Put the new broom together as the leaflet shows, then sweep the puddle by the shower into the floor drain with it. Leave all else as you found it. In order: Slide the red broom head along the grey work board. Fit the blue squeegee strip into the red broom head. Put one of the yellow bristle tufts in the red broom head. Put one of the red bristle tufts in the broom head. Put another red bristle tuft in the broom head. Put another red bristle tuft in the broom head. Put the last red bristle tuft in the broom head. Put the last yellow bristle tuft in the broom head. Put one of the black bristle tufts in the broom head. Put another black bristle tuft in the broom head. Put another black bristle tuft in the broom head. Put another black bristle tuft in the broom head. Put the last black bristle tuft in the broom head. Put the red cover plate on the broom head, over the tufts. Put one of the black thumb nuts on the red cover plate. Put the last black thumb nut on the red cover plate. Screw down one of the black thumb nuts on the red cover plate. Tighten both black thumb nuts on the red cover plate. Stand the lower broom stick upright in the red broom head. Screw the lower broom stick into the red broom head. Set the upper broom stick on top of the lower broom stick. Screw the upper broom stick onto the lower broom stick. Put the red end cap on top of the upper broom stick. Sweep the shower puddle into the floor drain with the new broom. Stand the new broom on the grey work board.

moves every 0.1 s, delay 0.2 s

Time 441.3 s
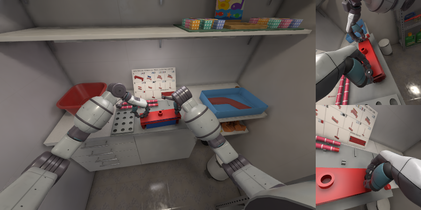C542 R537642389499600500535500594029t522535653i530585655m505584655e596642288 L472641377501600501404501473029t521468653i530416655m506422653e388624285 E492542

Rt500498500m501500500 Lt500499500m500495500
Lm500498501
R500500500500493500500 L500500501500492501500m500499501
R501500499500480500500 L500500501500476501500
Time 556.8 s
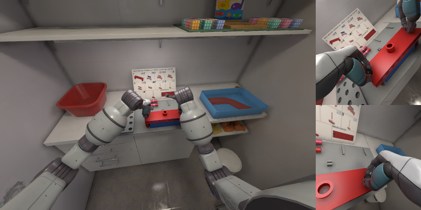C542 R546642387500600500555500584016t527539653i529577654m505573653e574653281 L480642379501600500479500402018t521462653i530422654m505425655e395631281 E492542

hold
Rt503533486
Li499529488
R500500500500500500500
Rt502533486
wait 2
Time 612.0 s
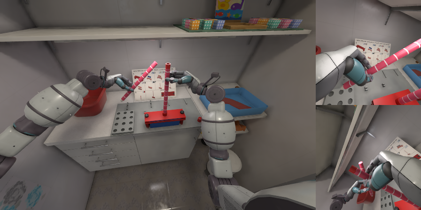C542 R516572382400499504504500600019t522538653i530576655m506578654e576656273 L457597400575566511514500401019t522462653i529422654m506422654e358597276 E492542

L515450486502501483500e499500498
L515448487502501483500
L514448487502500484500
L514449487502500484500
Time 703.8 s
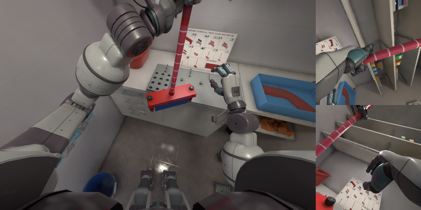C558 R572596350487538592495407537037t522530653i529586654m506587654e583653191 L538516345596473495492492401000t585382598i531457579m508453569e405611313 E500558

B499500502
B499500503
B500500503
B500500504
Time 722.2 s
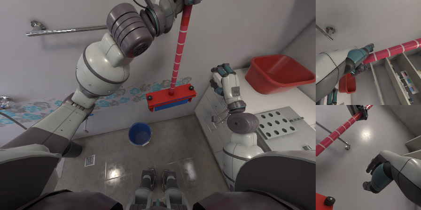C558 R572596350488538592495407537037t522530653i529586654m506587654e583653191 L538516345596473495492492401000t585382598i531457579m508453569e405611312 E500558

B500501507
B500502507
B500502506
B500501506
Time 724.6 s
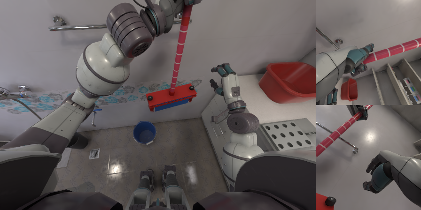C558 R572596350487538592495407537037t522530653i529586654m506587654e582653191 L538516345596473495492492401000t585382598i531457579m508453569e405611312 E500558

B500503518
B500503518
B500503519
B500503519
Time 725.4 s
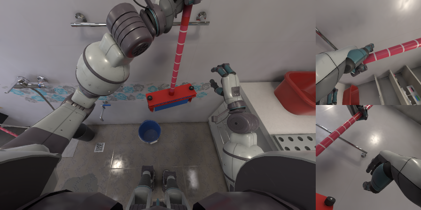C558 R572596350487538592495407537037t522530653i529586654m506587654e582653191 L538516345596473495492492401000t585382598i531457579m508453569e405611313 E500558

B500503516
B500503515
B500502514
B500502512
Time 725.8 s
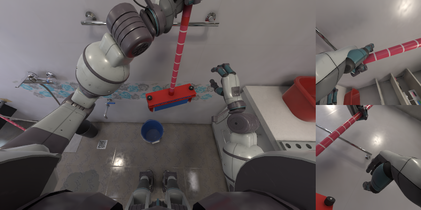C558 R572596350488538592495407537037t522530653i529586654m506587654e582653191 L538516345596474495492492401000t585382598i531457579m508453569e404611312 E500558

B500502510
B500502509
B500501507
B500501505
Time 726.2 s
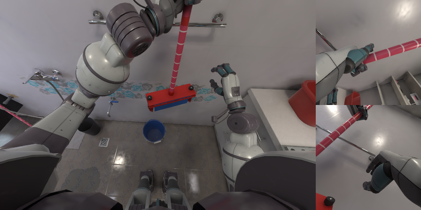C558 R572596350488538592495407537037t522530653i529586654m506587654e582653191 L538516345596473495492492401000t585382598i531457579m508453569e405611313 E500558

B500500503
hold
hold
B500501501
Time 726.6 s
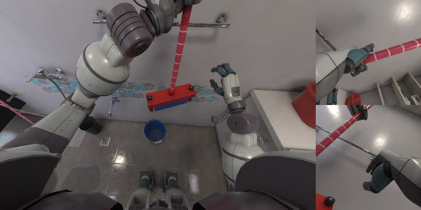C558 R572596350487538592495407537037t522530653i529586654m506587654e582653191 L538516345596473495492492401000t585382598i531457579m508453569e405611313 E500558

hold
B500501503
B500500503
B500500504
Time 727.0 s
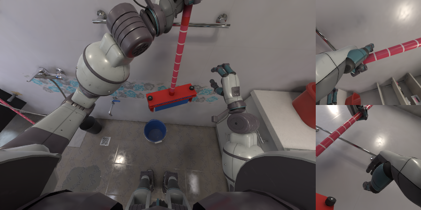C558 R572596350487538592495407537037t522530653i529586654m506587654e582653191 L538516345596473495492492401000t585382598i531457579m508453569e405611313 E500558

B500500504
B500501505
B500501505
B500501506
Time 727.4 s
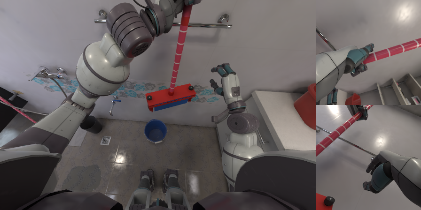C558 R572596350487538592495407537037t522530653i529586654m506587654e582653191 L538516345596474495492492401000t585382598i531457579m508453569e405611313 E500558

B500501506
B500501507
B501501507
B501502508
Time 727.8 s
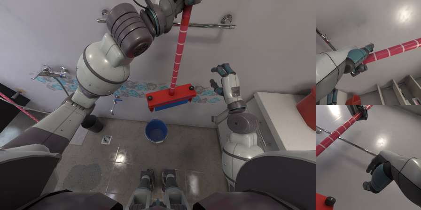C558 R572596350487538592495407537037t522530653i529586654m506587654e583653191 L538516345596473495492492401000t585382598i531457579m508453569e405611313 E500558

B500502508
B500502508
B500501508
B500501509
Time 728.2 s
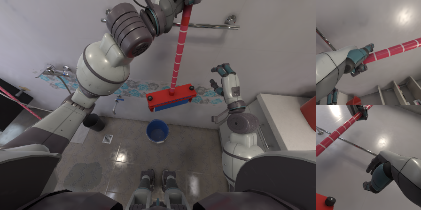C558 R572596350487538592495407537037t522530653i529586654m506587654e582653191 L538516345596473495492492401000t585382598i531457579m508453569e405611313 E500558

B500501509
B500502510
B500502510
B500502510
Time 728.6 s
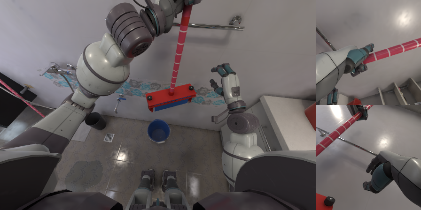C558 R572596350487538592495407537037t522530653i529586654m506587654e582653191 L538516345596474495492492401000t585382598i531457579m508453569e405611313 E500558

B500502509
B500502509
B500501510
B500501510
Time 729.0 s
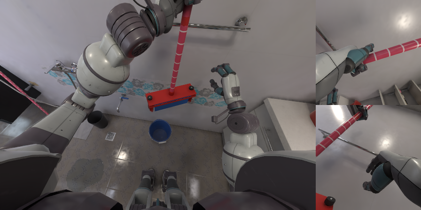C558 R572596350487538592495407537037t522530653i529586654m506587654e582653191 L538516345596473495492492401000t585382598i531457579m508453569e405611312 E500558

B500502509
B500502509
B500502509
B500501509
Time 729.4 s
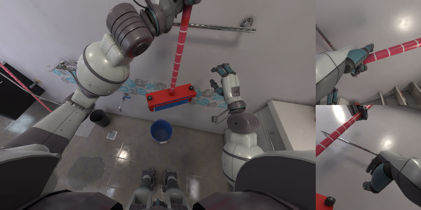C558 R572596350487538592495407537037t522530653i529586654m506587654e582653191 L538516345596473495492492401000t585382598i531457579m508453569e405611312 E500558

B500501508
B500501508
B500502508
B500502508
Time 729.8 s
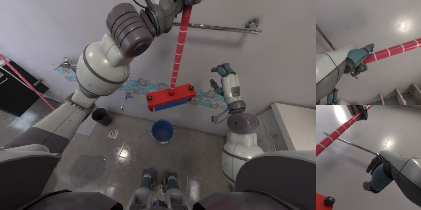C558 R572596350488538592495407537037t522530653i529586654m506587654e583653191 L538516345596473495492492401000t585382598i531457579m508453569e405611313 E500558

B500501507
B500501506
B500501506
B500501505
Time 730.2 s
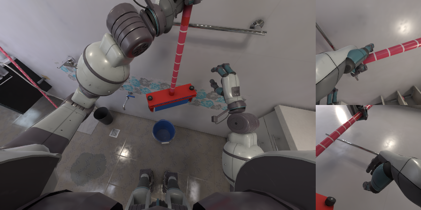C558 R572596350488538592495407537037t522530653i529586654m506587654e583653191 L538516345596473495492492401000t585382598i531457579m508453569e405611312 E500558

B500501505
B500501504
B500500504
hold
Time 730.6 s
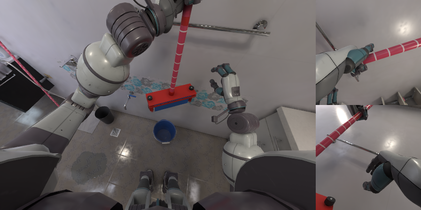C558 R572596350487538592495407537037t522530653i529586654m506587654e582653191 L538516345596474495492492401000t585382598i531457579m508453569e405611313 E500558

B500500502
hold
B500501502
hold
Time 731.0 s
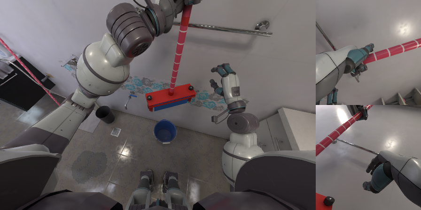C558 R572596350487538592495407537037t522530653i529586654m506587654e582653191 L538516345596474495492492401000t585382598i531457579m508453569e405611313 E500558

hold
B500500502
B500501505
B500501507
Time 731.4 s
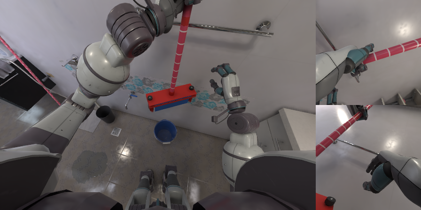C558 R572596350487538592495407537037t522530653i529586654m506587654e583653191 L538516345596473495492492401000t585382598i531457579m508453569e405611313 E500558

B500501509
B500502511
B500502512
B500502513
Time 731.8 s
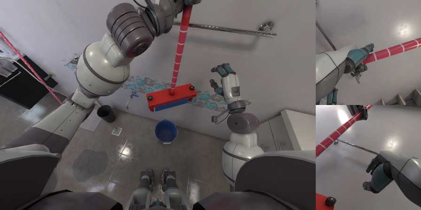C558 R572596350487538592495407537037t522530653i529586654m506587654e583653191 L538516345596473495492492401000t585382598i531457579m508453569e405611312 E500558

B500502515
B501503516
B501503517
B500503518
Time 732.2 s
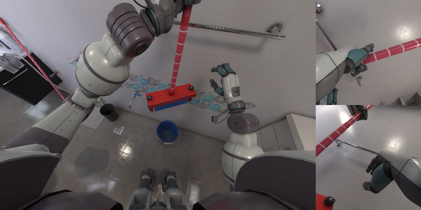C558 R572596350487538592495407537037t522530653i529586654m506587654e582653191 L538516345596473495492492401000t585382598i531457579m508453569e405611313 E500558

B500503519
B500504519
B500504518
B500503518
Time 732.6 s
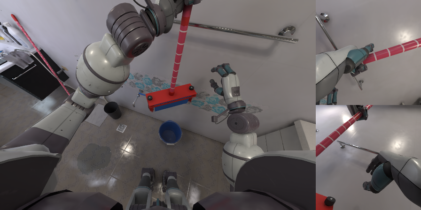C558 R572596350487538592495407537037t522530653i529586654m506587654e582653191 L538516345596473495492492401000t585382598i531457579m508453569e405611312 E500558

B500503518
B500503518
B500503517
B500503516
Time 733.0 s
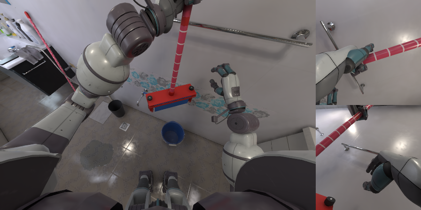C558 R572596350488538592495407537037t522530653i529586654m506587654e582653191 L538516345596473495492492401000t585382598i531457579m508453569e404611312 E500558

B500503515
B500502514
B500502512
B500502511
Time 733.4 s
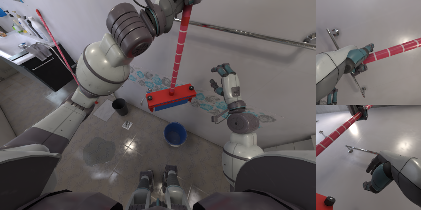C558 R572596350487538592495407537037t522530653i529586654m506587654e582653191 L538516345596473495492492401000t585382598i531457579m508453569e405611313 E500558

B500502509
B500501507
B500501505
hold
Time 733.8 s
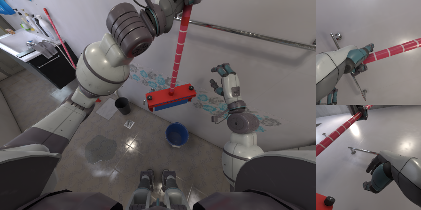C558 R572596350487538592495407537037t522530653i529586654m506587654e582653191 L538516345596474495492492401000t585382598i531457579m508453569e405611313 E500558

hold
hold
B500500501
B500500502
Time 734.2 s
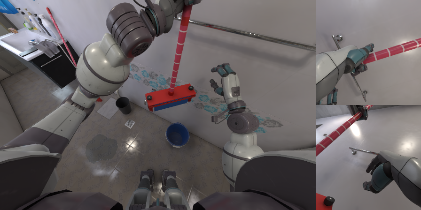C558 R572596350487538592495407537037t522530653i529586654m506587654e582653191 L538516345596474495492492401000t585382598i531457579m508453569e405611313 E500558

B500500503
B500501503
B500501504
B500501505
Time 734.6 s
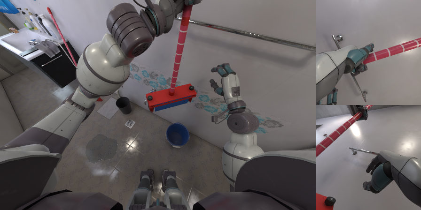C558 R572596350487538592495407537037t522530653i529586654m506587654e582653191 L538516345596473495492492401000t585382598i531457579m508453569e405611313 E500558

B500501505
B500501505
B500501506
B500501507
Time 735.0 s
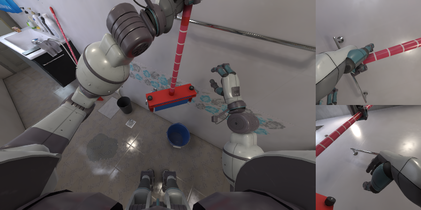C558 R572596350487538592495407537037t522530653i529586654m506587654e583653191 L538516345596473495492492401000t585382598i531457579m508453569e405611313 E500558

B500501508
B500501508
B500501508
B500502508
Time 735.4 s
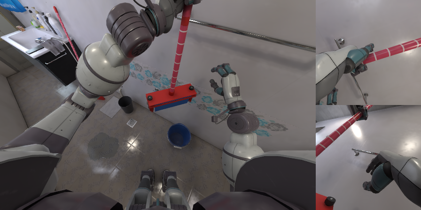C558 R572596350487538592495407537037t522530653i529586654m506587654e582653191 L538516345596473495492492401000t585382598i531457579m508453569e405611313 E500558

B500502508
B500502509
B500501509
B500501510
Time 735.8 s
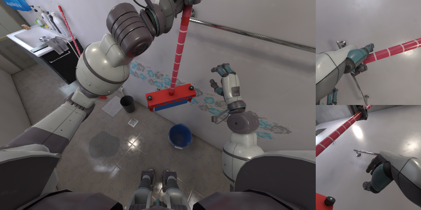C558 R572596350487538592495407537037t522530653i529586654m506587654e582653191 L538516345596473495492492401000t585382598i531457579m508453569e405611313 E500558

B500501510
B501502510
B501502509
B500502509
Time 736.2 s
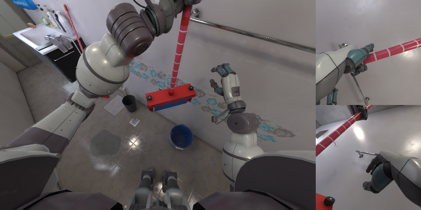C558 R572596350487538592495407537037t522530653i529586654m506587654e582653191 L538516345596474495492492401000t585382598i531457579m508453569e405611313 E500558

B500502509
B500502510
B500501510
B500501509
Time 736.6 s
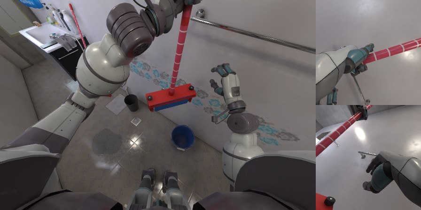C558 R572596350487538592495407537037t522530653i529586654m506587654e583653191 L538516345596473495492492401000t585382598i531457579m508453569e405611312 E500558

B500501508
B500502508
B500502508
B500501508
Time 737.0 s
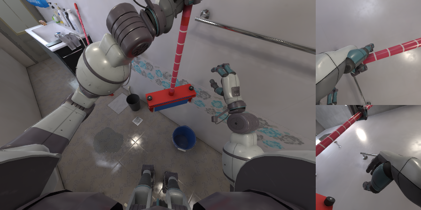C558 R572596350487538592495407537037t522530653i529586654m506587654e582653191 L538516345596473495492492401000t585382598i531457579m508453569e405611312 E500558

B500501507
B500501507
B500501506
B500501505
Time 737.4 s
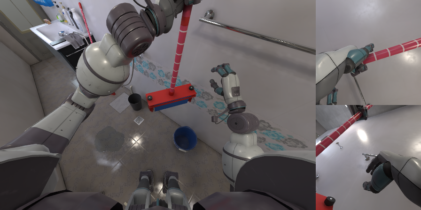C558 R572596350487538592495407537037t522530653i529586654m506587654e582653191 L538516345596473495492492401000t585382598i531457579m508453569e405611313 E500558

B500501505
B500501504
B500501504
B500501503
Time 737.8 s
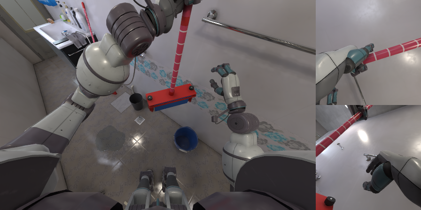C558 R572596350487538592495407537037t522530653i529586654m506587654e582653191 L538516345596473495492492401000t585382598i531457579m508453569e405611313 E500558

hold
B500500501
hold
B502500505
